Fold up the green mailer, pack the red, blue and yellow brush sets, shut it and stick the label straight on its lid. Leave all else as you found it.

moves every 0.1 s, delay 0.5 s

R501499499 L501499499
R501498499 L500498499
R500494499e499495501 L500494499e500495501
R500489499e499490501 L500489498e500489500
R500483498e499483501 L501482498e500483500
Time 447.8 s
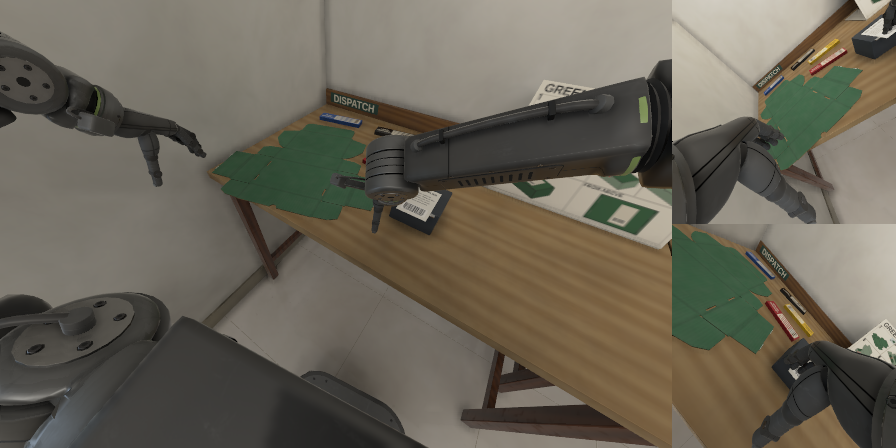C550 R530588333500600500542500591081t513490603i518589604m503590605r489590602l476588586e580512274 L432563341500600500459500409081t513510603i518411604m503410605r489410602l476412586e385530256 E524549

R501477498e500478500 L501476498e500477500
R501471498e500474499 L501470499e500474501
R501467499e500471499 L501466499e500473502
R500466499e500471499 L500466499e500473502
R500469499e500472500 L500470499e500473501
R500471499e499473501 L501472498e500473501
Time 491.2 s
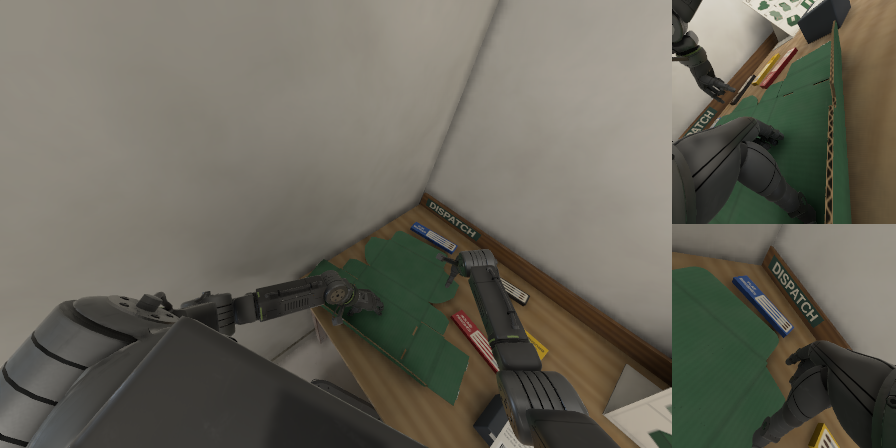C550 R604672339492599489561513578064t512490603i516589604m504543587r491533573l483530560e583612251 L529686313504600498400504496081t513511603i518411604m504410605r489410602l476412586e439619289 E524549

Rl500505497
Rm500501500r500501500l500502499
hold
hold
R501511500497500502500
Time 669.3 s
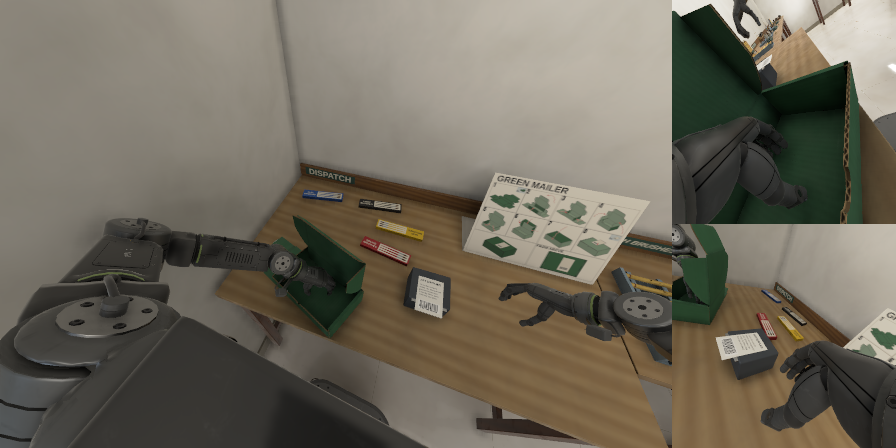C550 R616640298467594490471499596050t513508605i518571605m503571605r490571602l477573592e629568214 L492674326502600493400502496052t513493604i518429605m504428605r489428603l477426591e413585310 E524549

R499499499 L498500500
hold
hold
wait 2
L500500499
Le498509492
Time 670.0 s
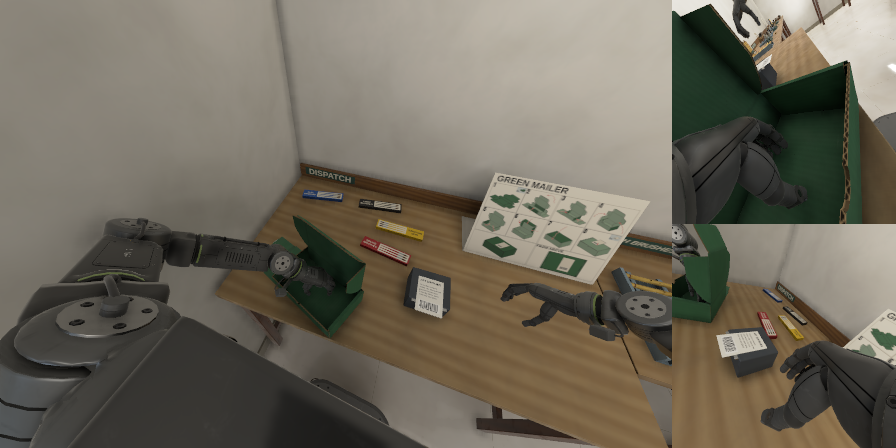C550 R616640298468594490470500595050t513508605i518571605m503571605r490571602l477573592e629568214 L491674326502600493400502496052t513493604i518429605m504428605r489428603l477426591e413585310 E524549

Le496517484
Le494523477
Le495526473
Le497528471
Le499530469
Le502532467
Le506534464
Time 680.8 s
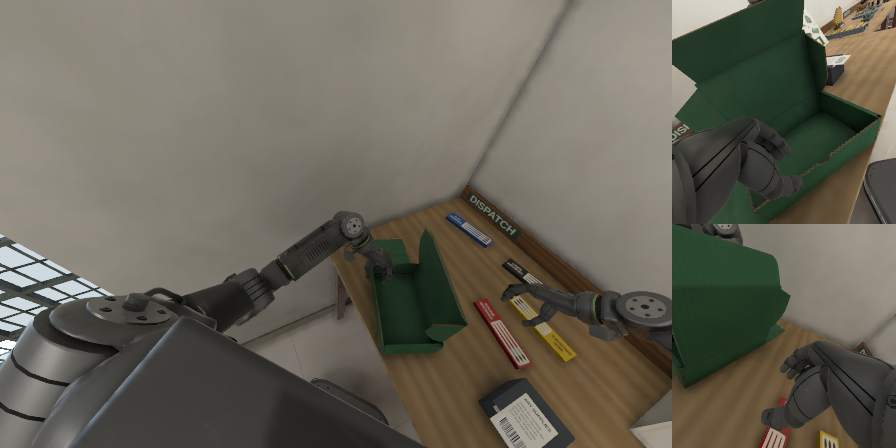C550 R616640298468594490470500595050t513508605i518571605m503571605r490571602l477573592e628568214 L536653326497595469400500510030t513482605i518439606m504439605r489439603l477437592e456616299 E524549

L497533492e491496505
L498532493e493496505
L498529494e496496505
L499526494e499498502
L499518495
hold
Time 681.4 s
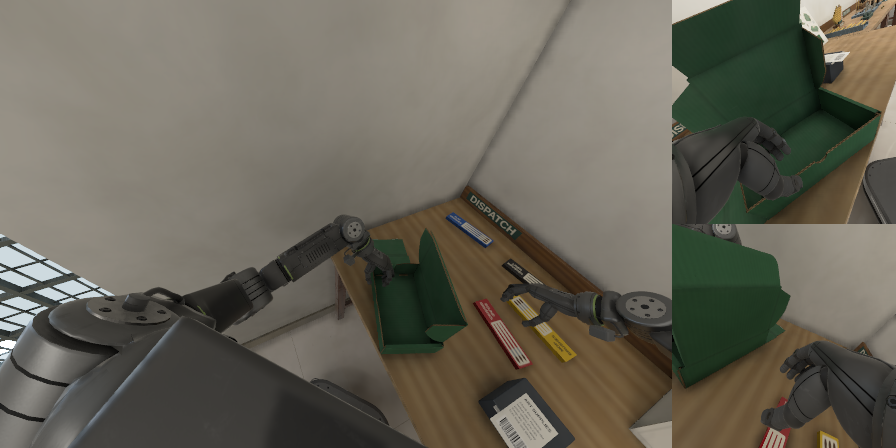C550 R616640298468594490470500595050t513508605i518571605m503571605r490571602l477573592e628568214 L536657325497595469401500510030t513482605i518439606m504439605r489439603l477437592e455616299 E524549

hold
hold
hold
Lt500496500i500505500m500503500r500504500l500503500
Lt500494500i500507500m500505500r500506500l500505500
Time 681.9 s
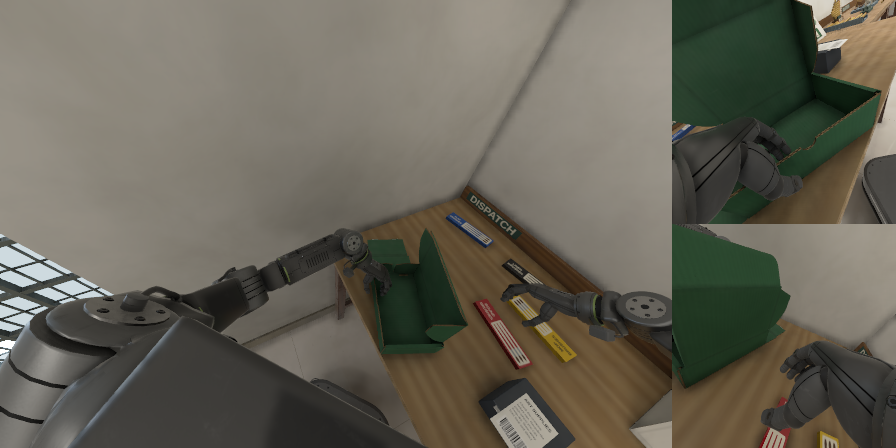C550 R616640298468594490470500595050t513508605i518571605m503571605r490571602l477573592e628568214 L536668323497595469400500510030t513482605i518439606m504439605r489439603l477437592e454615301 E524549

Lr500506500l500505500
Lt500495500i500507500m500505500r500506500l500505500
Lt500496500i500507500m500505500r500506500l500505500
Lt500496500i500507500m500505500r500506500l500505500
Lt500495500i500507499m500505500r500506499l500505500
Lt500495500i500507499m500505500r500506499l500505500
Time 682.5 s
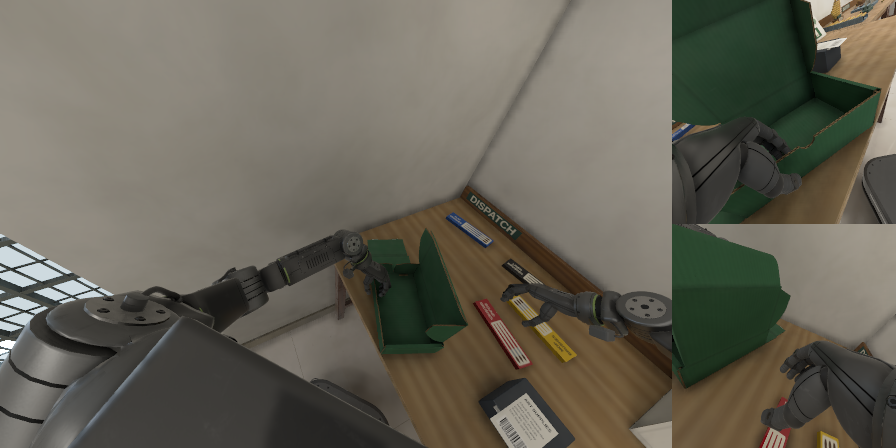C550 R616640298468594490470500595050t513508605i518571605m503571605r490571602l477573592e628568214 L536668323497595469400500510022t513478605i518444606m504443605r489443603l477441592e454615301 E524549

Lt499495500m500505500r500506500l500505500
Lt499495500i500501500m500505500r500505500l500505500
Lt500499500m500505500l500505500
Lt500497499i500502499m500500499r500504500l500506500
Lt501487495i499509497m500502498r500504500l500506500
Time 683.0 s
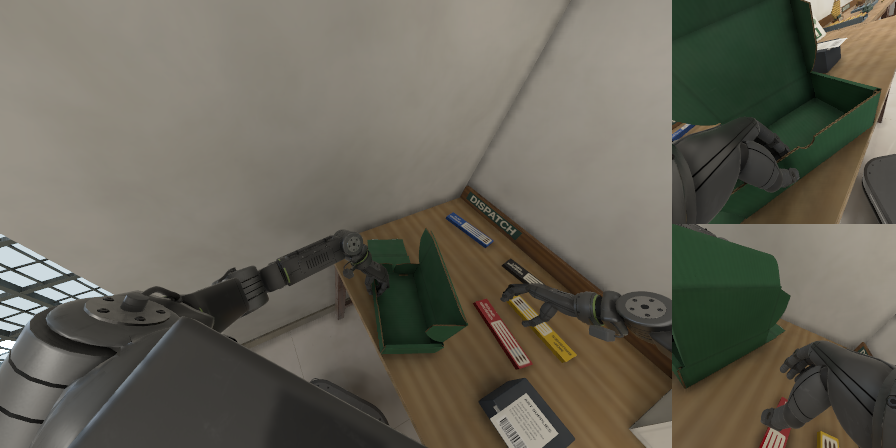C550 R616640298468594490470500595050t513508605i518571605m503571605r490571602l477573592e628568214 L536668323497595469400500510006t513471605i518454606m504451605r489453602l477449592e454615301 E524549

Lt502477489i499514494m500504497
Lt504471485i498517492m500506497r502505497l501502500
Lr502506497
Lt503472486
Li497517492r501505498
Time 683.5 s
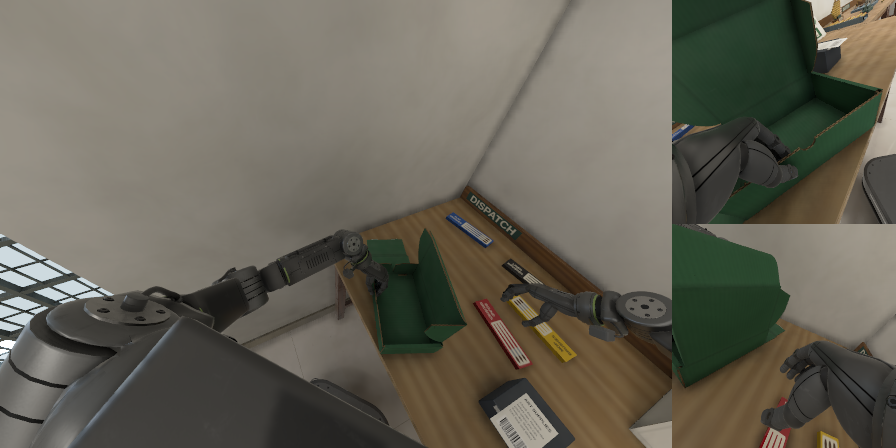C550 R616640298468594490470500595050t513508605i518571605m503571605r490571602l477573592e629568214 L536668323497595469400500510001t513469605i518455606m504455605r489458603l476456592e454615301 E524549

Lr501505497
Lt502473486
L498499500
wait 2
L500499496501495500500
L501499493501489500500
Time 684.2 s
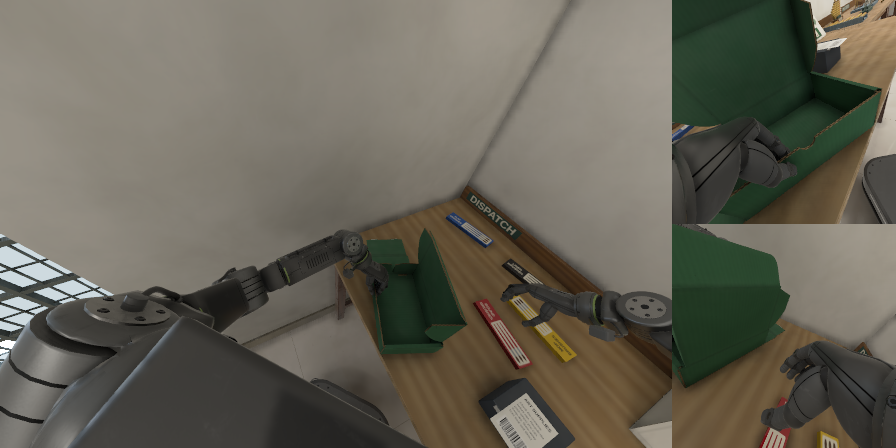C550 R616640298468594490470500595050t513508605i518571605m503571605r490571602l477573592e628568214 L536668323497595469401500510000t513467604i517456606m503457604r490459603l477459592e454615301 E524549

L502499490500485500500
L501499489500483500500
L502499488500482500500
L502500488500482499500
L503500488500482499500
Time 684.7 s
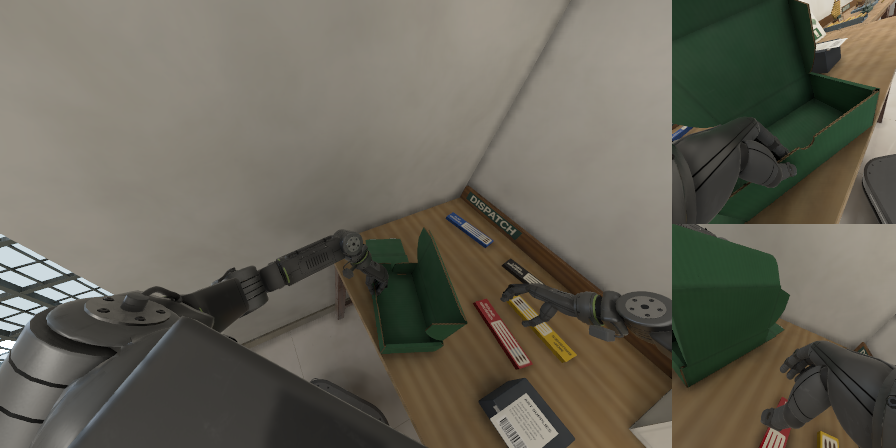C550 R616640298468594490470500595050t513508605i518571605m503571605r490571602l477573592e628568214 L536668323497595469400500509000t513466604i516456606m503457604r489459602l477459592e453615300 E524549

L503500488500482500500
L504499488500483500500
L505499488500483500500
L506499488500483500500
L507499488501482500500
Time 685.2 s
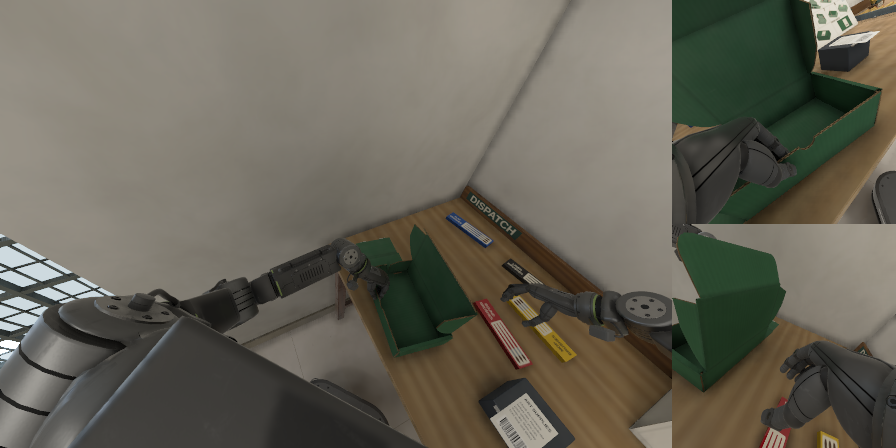C550 R616640298468594490470500595050t513508605i518571605m503571605r490571602l477573592e629568214 L537668319504595469401500487000t513466604i516456606m503457604r489458602l477459592e448618295 E524549

L507499488501482500500
L507500488500482500500
L507500488500482500500
L509500489500482500500
L510499489500482500500
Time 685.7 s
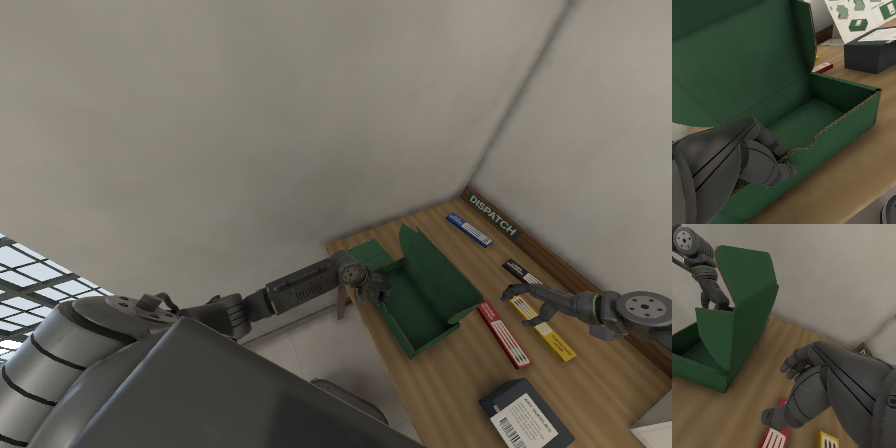C550 R616640298468594490470500595050t513508605i518571605m503571605r490571602l477573592e629568214 L540668314511595471407500464000t513466604i516456606m503457604r489458602l477459592e446622287 E524549

L510499489500483500500e513507475
L510499489501483500500e511505480
L510500488501483500500e510504485
L511499489501482500500e511503487
L512500489500482500500e513502489
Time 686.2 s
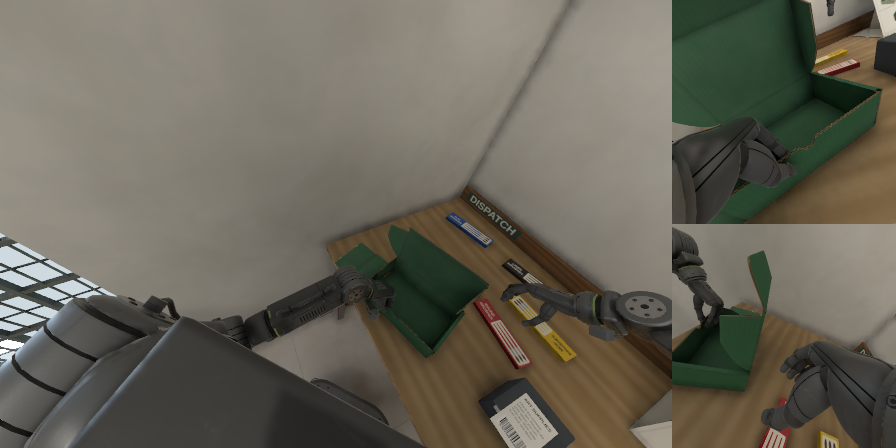C550 R616640298468594490470500595050t513508605i518571605m503571605r490571602l477573592e628568214 L543668310518595475418500442000t513466604i516456606m503457604r489458602l477459592e448626276 E524549

L513499490500482500500e515502490
L514499491500483500500t502474487i500518491e516501492
L515499491500483500500e518501493
L515499491500482500500e519501494
L515499491500482500500e520500495
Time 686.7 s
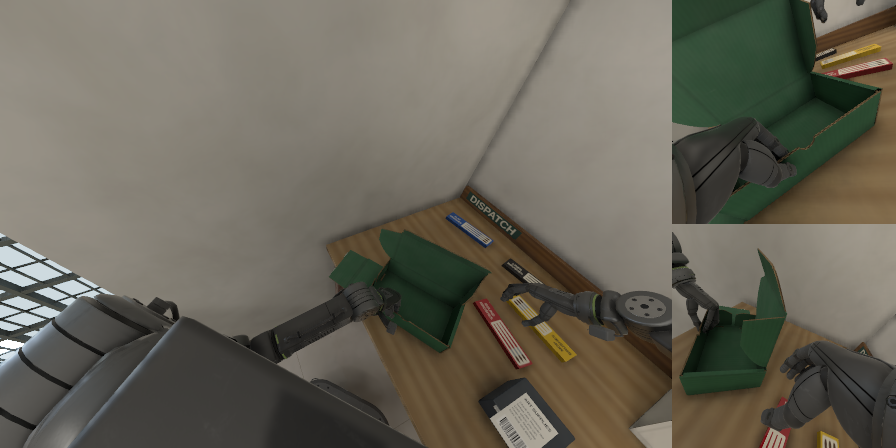C550 R616640298468594490470500595050t513508605i518571605m503571605r490571602l477573592e628568214 L548668306523595480434500425000t513466604i516456606m503457604r489458602l477459592e452628268 E524549

L513499492501483500500e520500492
L509499494i499516492l500502499e516500492
Le510500494
L501499498500497500500
hold
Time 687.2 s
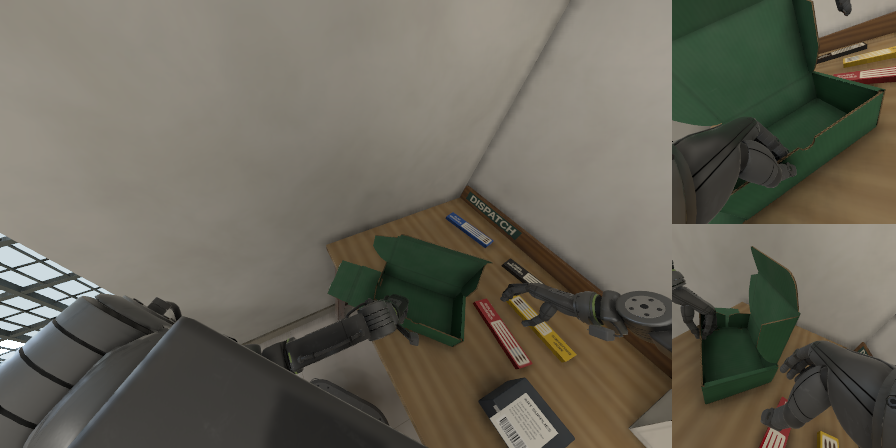C550 R616640298468594490470500595050t513508605i518571605m503571605r490571602l477573592e628568214 L554668302527595486454500411000t512467604i517457605m503457604r489458602l477459592e458628264 E524549

hold
hold
Lt501479491i497512495m501503499r501504498l501500500
Lt500493498i499504499m500501500r500501499l501500500
Lt500501500i501500500m500499500r500499500l500499500
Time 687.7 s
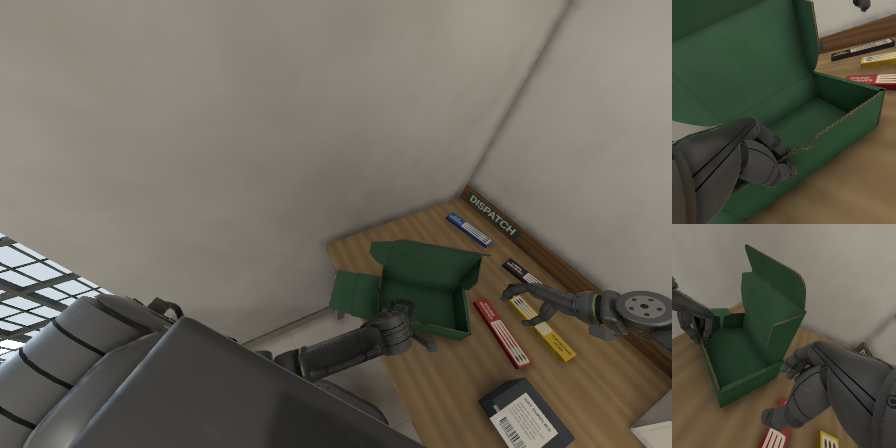C550 R616640298468594490470500595050t513508605i518571605m503571605r490571602l477573592e628568215 L557668301529595491468500405000t513467604i519457606m503457604r489458602l477460591e463628262 E524549

Lt500501500i503499500r500499500l499498500
Lt500501500i501497500m500498500r500498500l499498500
Lt500502500m500497500r500497500l499497500
Lt500505499i500493499m500494500r500493500l500493500
Lt500510500i500488500m500488501r500486500l499486500
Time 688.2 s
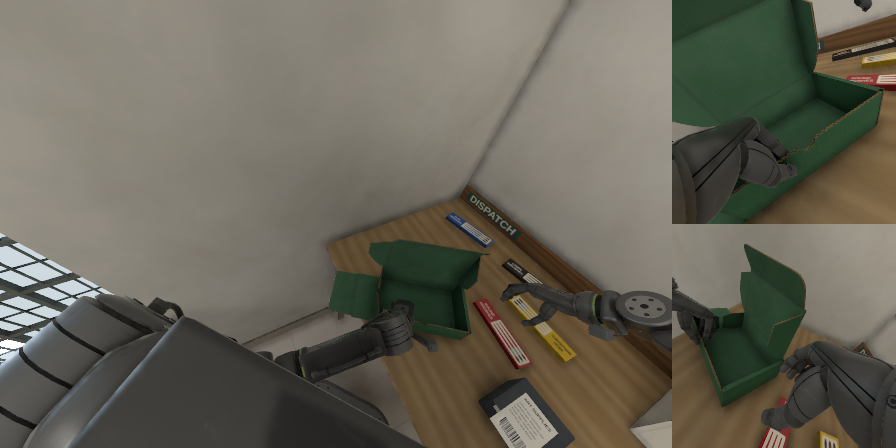C550 R616640298468594490470500595050t513508605i518571605m503571605r490571602l477573592e628568214 L557668300529595491468500405000t513468605i517456606m503456604r489458602l477459592e463628262 E524549

Lt500511500i499487500m500487501r500489500l500484500
Lm500490501r500491500
Lr500494500l500492500
Ll501496500
Lm500499500r500497500
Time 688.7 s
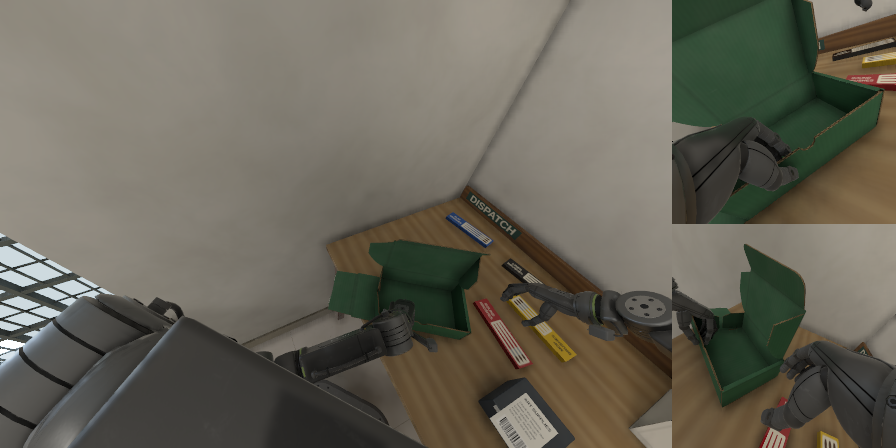C550 R616640298468594490470500595050t513508605i518571605m503571605r490571602l477573592e628568214 L557668301529595491469500405008t513472604i519451605m503452604r489453602l477454592e464628262 E524549

hold
R497499499501499499500
R491500498504495497500
R485502497507490493500
R479503496510485491500
R476503495511483489500 L498497500
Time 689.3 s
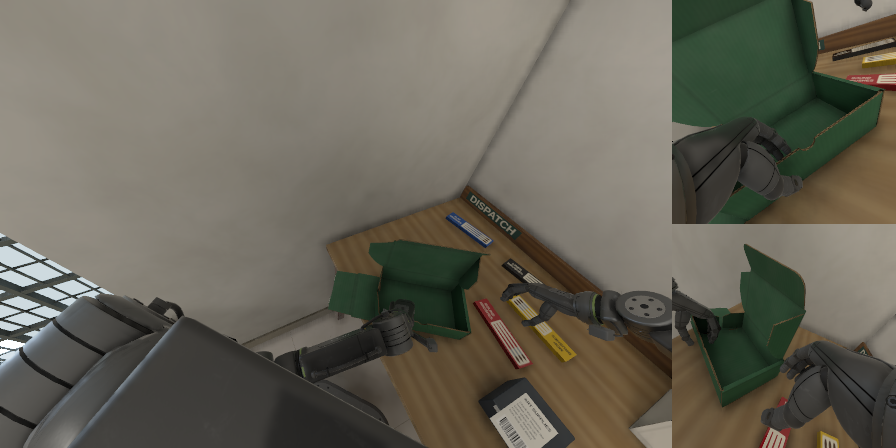C550 R616640298468594490470500595050t513508605i518571605m503571605r490571602l477573592e628568214 L557668301529595491468500405029t513482605i518440606m503440605r489439602l477438592e464628262 E524549

R475504495512482489500 L495486500
R474504495512482489500 L491472500500502500500
R474504495512482489500 L487461502501504500500
R474504494512482489500 L484458504502508500500
R475504495512482489500 L483466508503511501500
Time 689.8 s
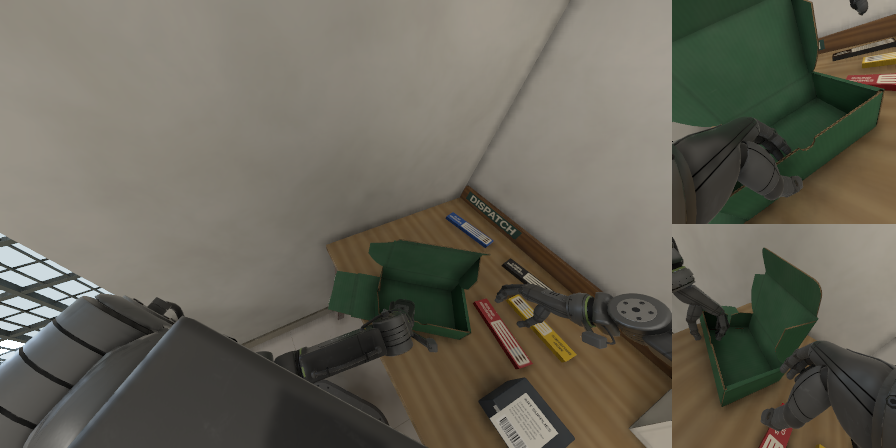C550 R612641297475597494460495591050t513508605i518571605m503571605r490571602l477573592e628568213 L557668301529595491468500405030t513482605i518440606m503439605r489439602l477438592e464628261 E524549

R475504497511483490500 L483477511504514501500e479497526
R471506500510482490500 L482487515505518501500
R465508503509480490500 L482493518506520502500
R454512511507478492500e496511528 L481495520507522502500
R446515518504478493500 L481497520507523502500
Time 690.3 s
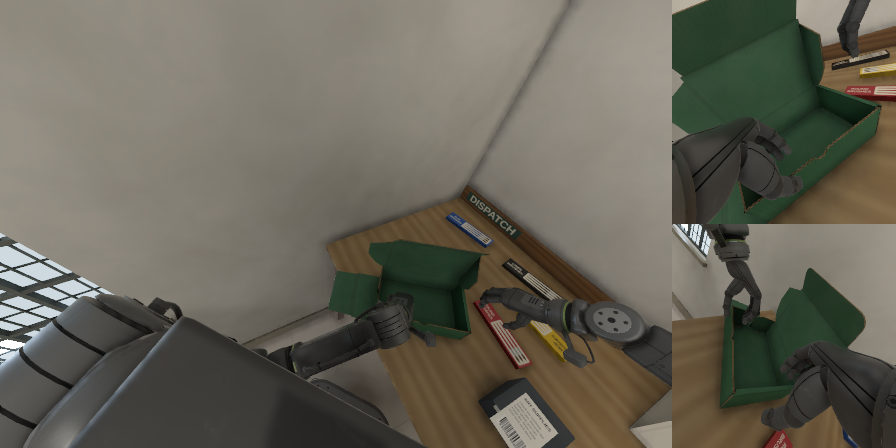C550 R603643296491599506437490577050t513508605i518571605m503571605r490571602l477573592e628569211 L554656302528595490464501407030t513482605i518440606m503439605r489439602l477438592e461628263 E524549

R446521522501479495500 L481497520507523502500
R452528522498481496500 L481498520507523502500
R466537518496485498500 L481498520508524502500
R480545513495488499500 L481498520508524502500
R491549508495492500500 L481497520507524502500
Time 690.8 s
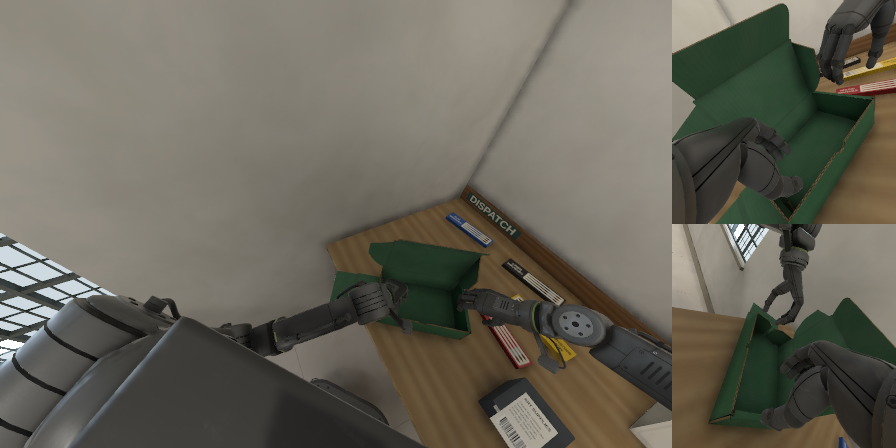C550 R590646298501598517418491556050t513508605i518571605m503571605r490571602l477573592e628572214 L547652308524597491441507419030t513482605i518440606m503439605r489439602l477438592e451626275 E524549

R497550504496495500500 L481497520507523502500
R499548501 L480498520507523502500
R499544500e481525512 L481498519507522502500
R499536499 L486498514505516501500
R499527498 L492498508
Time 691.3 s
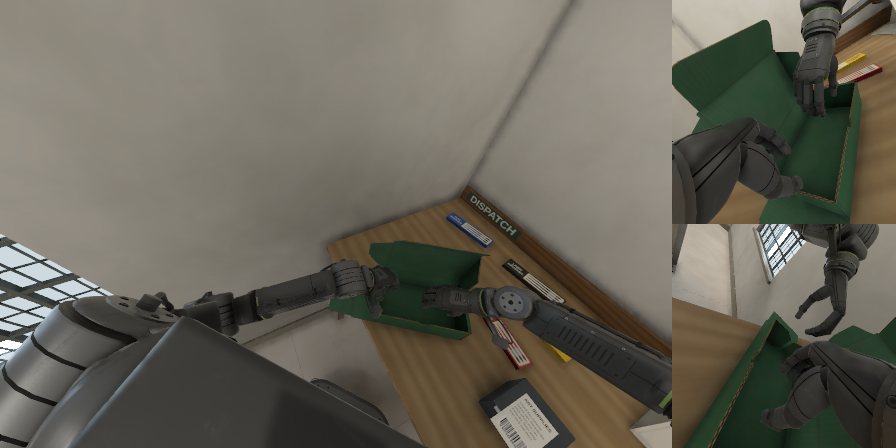C550 R576660306501599514407496536050t513508605i518571605m503571605r490571602l477573592e622581231 L540651316518598495418512444030t513482605i518440606m503439605r489439602l477438592e441620288 E524549

hold
R500509498 L499499500
hold
R501508499
hold
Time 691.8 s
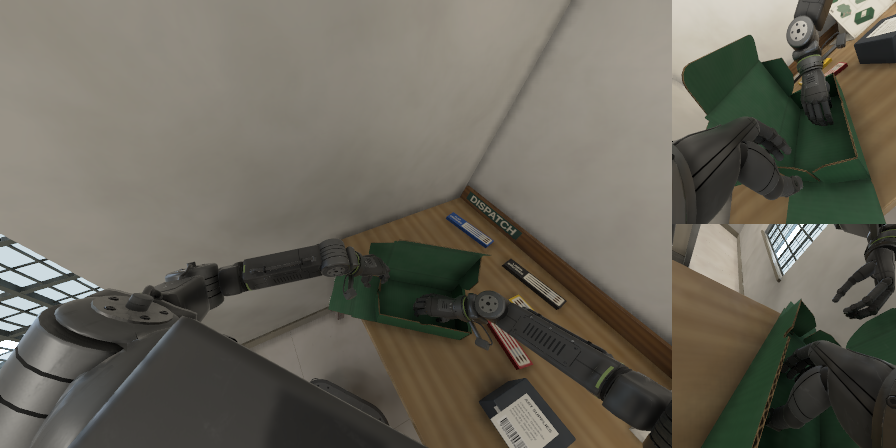C550 R576678307500599511406496533050t513508605i518571605m503571605r490571602l477573592e614592237 L534651323515599499406514470030t513482605i518440606m503439605r489439602l477438592e433609300 E524549

Rt502502501
hold
hold
L502500500
Ri500499501 L503500500
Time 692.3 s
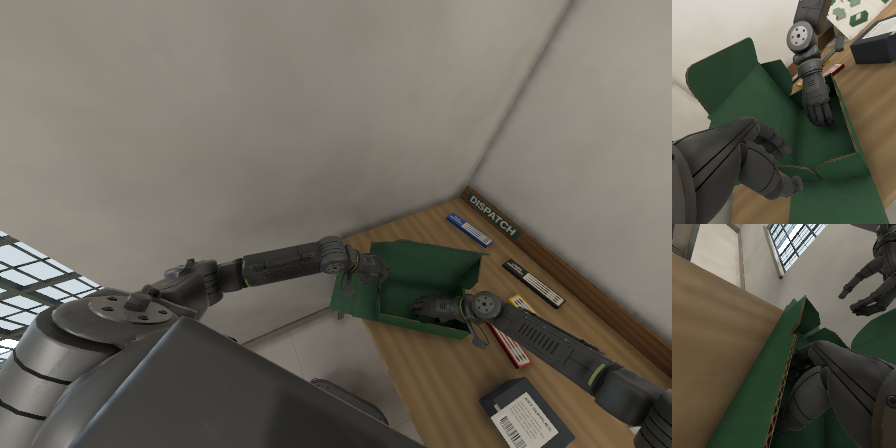C550 R576679307502599511406499534051t512507604i518571605m503571605r490571602l477573592e614593240 L534650325515599499405514472030t513482605i518440606m503439605r489439602l477438592e433608303 E524549

hold
hold
Rt502502500
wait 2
Rt503503501 Lt500501500i500499500
Ri500499500 Lt500506501i499492501m500507496r500504498
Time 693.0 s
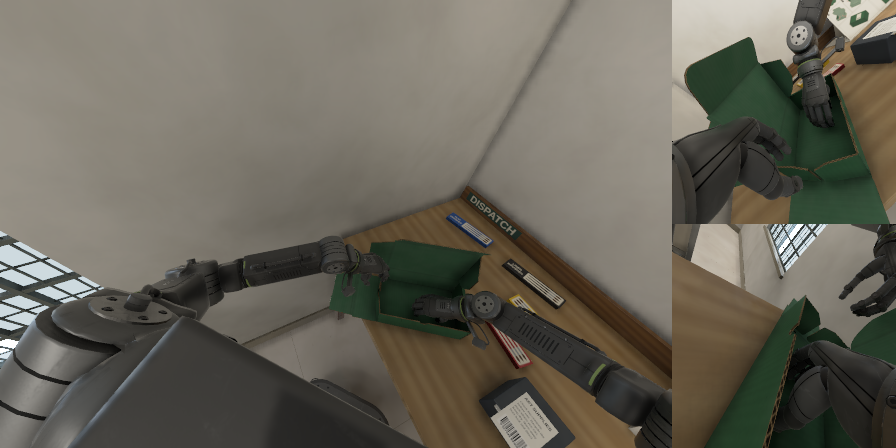C550 R576679308502599511406498534051t512507605i518571606m503571605r490571602l477573592e614593239 L534650325515599499405514472030t513482605i518440606m503439605r489439602l477438592e433609303 E524549

Lt500516501i497482501m501516484r501517489l501511497
Lt500524500i496476499m502523469r502527471l504524486
Ri499499499 Lt500523498i496479497m502517463r502523463l505530468
Lm501507475r501510468l503518466
Lm500502489r501502483l501506476
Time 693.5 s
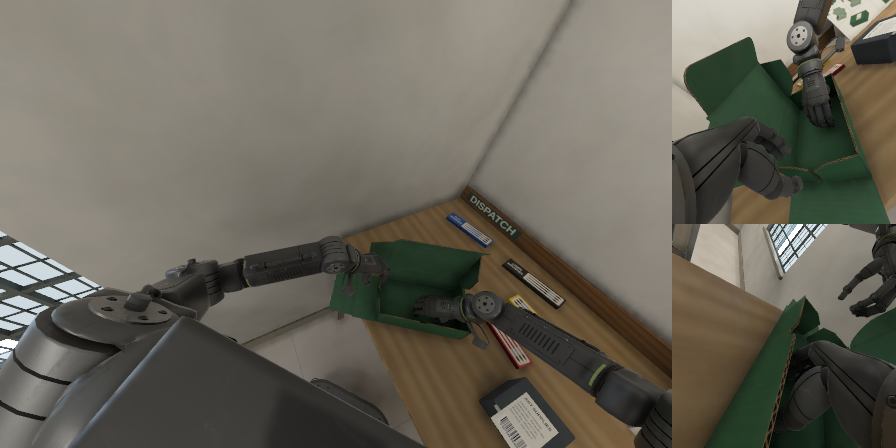C550 R576679308501599511406498534051t512507604i518571606m503571605r490571602l477573592e614593239 L534650325515599499405514472030t513482605i518439606m503439605r489439602l477438592e433609303 E524549

Ri500501500 Lm500500496l500500487
Rt503503500 Lr500500495
Ll500500496
hold
hold
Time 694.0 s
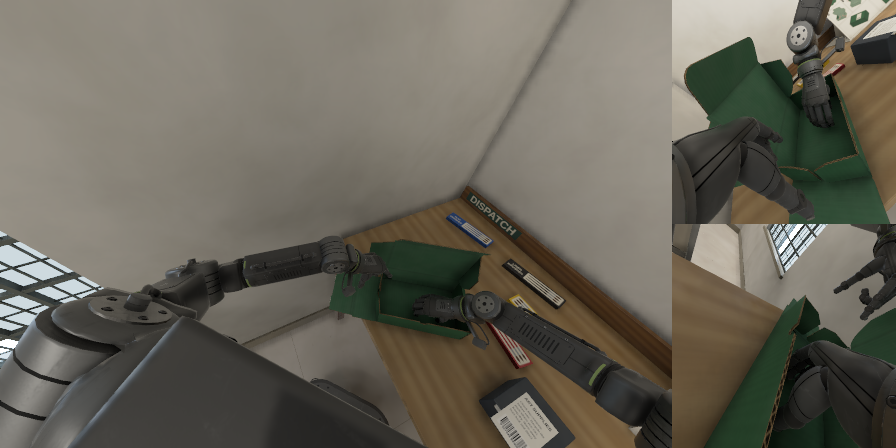C550 R576679308502599511406499534050t512508605i517570605m503571605r490571602l477573592e614593240 L534650325515599499405514472058t513508604i513413605m505463567r491467565l482468563e433609303 E524549

hold
Ri501500501
Rt503503501
hold
hold
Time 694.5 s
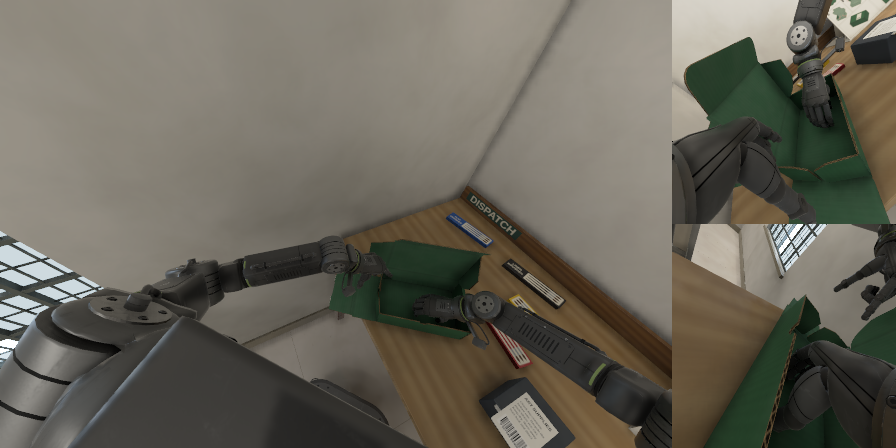C550 R576679308502599511406499534050t513508604i517571605m503571605r490571602l477573592e614593240 L534650325515599499405514472060t513510603i513412604m505463563r492467556l482468550e433609303 E524549

hold
L494501502501507503500t500496501i500502500
L488503504501515505500t500491500i499507501
Rt502503501 L483504506502521508500t500487495i499512493
Ri500500499 L481504506502523508500t500486489i500510491
L480505507502522507500t500488487i500507488
L479507507501521505500t500494492i500504491
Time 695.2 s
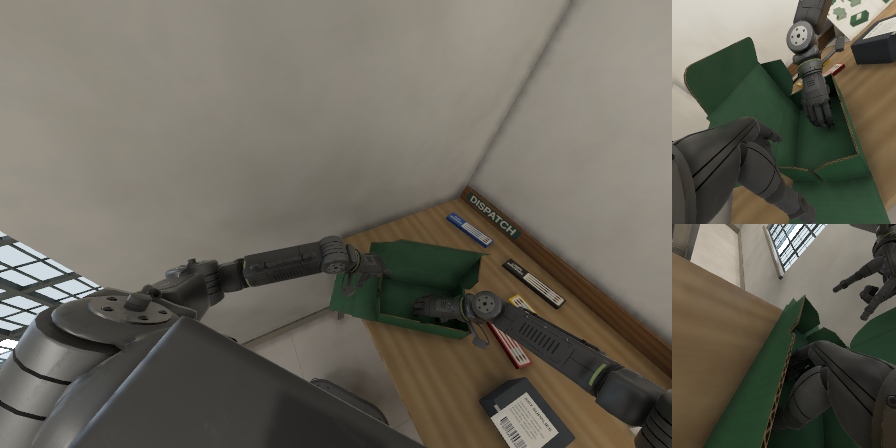C550 R576679308502599511406498534050t513508604i518570606m503571605r490571602l477573592e614593239 L534650325515599499405514472060t513510603i513412604m505463563r492467555l482467550e433609303 E524549

L478511506500519501500t500497496i500503494
L476515506500517497500i500501499
L474521506499514492500t500495499i501504500m500500499r500500499
L471526507498511487500t500500499i500501499r500499500
L469530507497508482500t500496500i501506497
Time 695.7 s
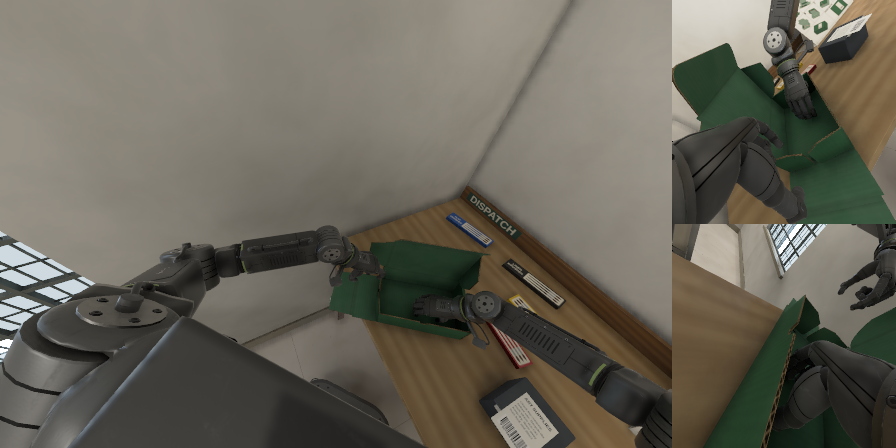C550 R576679307502599511406499534050t513508605i518570605m503571605r490571602l477573592e614593239 L528652327506600499400506496035t513493595i513428597m505463563r492467555l482467550e431602309 E524549

L468534507496506479500t500502500i500500499
L472535507497504480500t500501500i500499500m500500501
Rt502504500 L477536505498502482500
L486536503499501488500r500501500
L494535500
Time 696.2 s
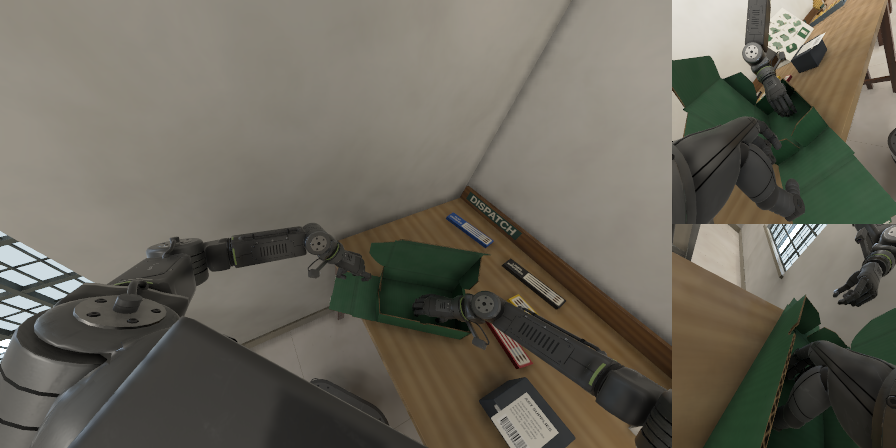C550 R576679308503599511406499534050t513508605i518570605m503571605r490571602l477573592e614593240 L517660329513599496403514520028t513488591i513432592m505463562r492466555l482467550e425599307 E524549

L499525499
Ri500500501 L501514499
hold
hold
L501501500
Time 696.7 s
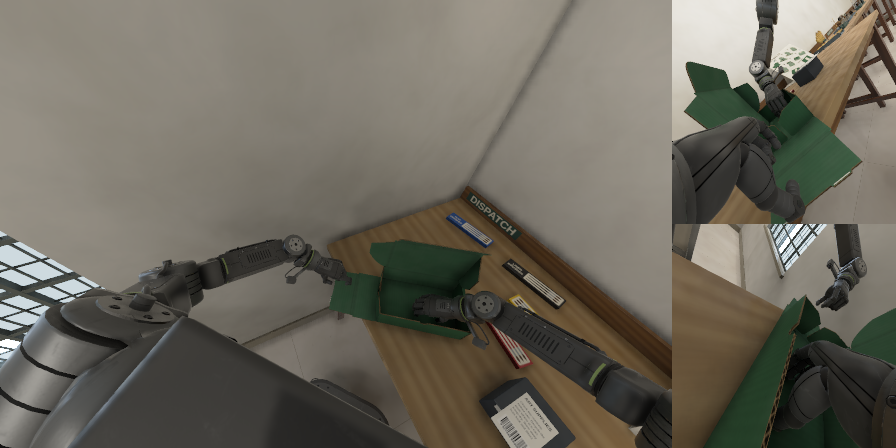C550 R576679307503599511406499534050t513508604i518570605m503571605r490571602l477573592e614593239 L508673331536593490410537523029t513489591i513432592m505463563r492466555l482467550e426608299 E524549

hold
hold
L502504500
L503507500
L506507500
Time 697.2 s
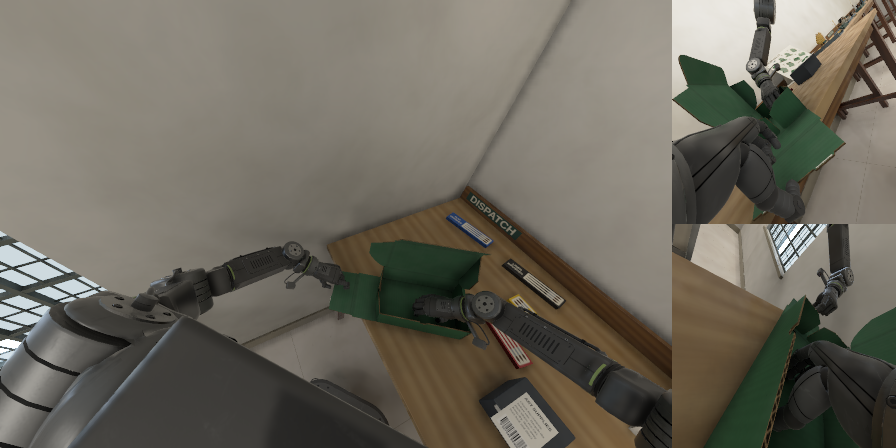C550 R576679308502599511406498534050t512508604i518570606m503571605r490571602l477573592e614593239 L508678331537593490411538524029t513489591i513432592m505463563r492467555l482467550e428610298 E524549

L508503499
L508498499500500499500
Rt503504501i500501500 L506493499
L504489499499500498500
L505487499499500497500
Ri500501500 L506484499499500496500
